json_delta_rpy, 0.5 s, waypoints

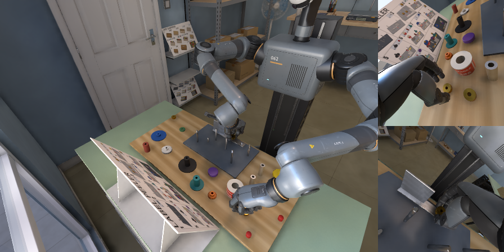R 452 -57 46, 1 -1 -100, -100 -4 -1, 18, tips 17 30 123, 25 64 125, 6 65 124, -13 41 61. L 710 179 55, 0 -1 -100, -61 79 0, 38, tips 17 -20 124, 26 -74 125, 6 -75 125, -13 -40 67. Base. Camera 1032 288 662, -52 -57 -64, -70 71 -6

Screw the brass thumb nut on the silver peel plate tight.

{"right": {"position": {"x": 0.2, "y": -0.5, "z": -0.3}, "rotation": {"roll": 0.7, "pitch": -0.1, "yaw": -56.6}, "grip": 0.03, "thumb": {"thumb_x": 1.0, "thumb_y": 12.9, "thumb_z": -3.0}, "index": {"index_x": -1.0, "index_y": -8.1, "index_z": -1.9}, "middle": {"middle_x": 0.0, "middle_y": -8.1, "middle_z": -2.0}, "ring": {"ring_x": 0.0, "ring_y": 1.0, "ring_z": -3.0}}, "left": {"position": {"x": 0.2, "y": 1.3, "z": 0.2}, "thumb": {"thumb_x": 0.1, "thumb_y": -0.2, "thumb_z": -0.1}, "index": {"index_x": 0.0, "index_y": -0.4, "index_z": 0.0}, "middle": {"middle_x": 0.0, "middle_y": 0.5, "middle_z": 0.0}, "ring": {"ring_x": -0.2, "ring_y": 0.0, "ring_z": -0.6}}, "base": {"forward": 0.1, "left": 0.0, "turn_left": 0.0}}
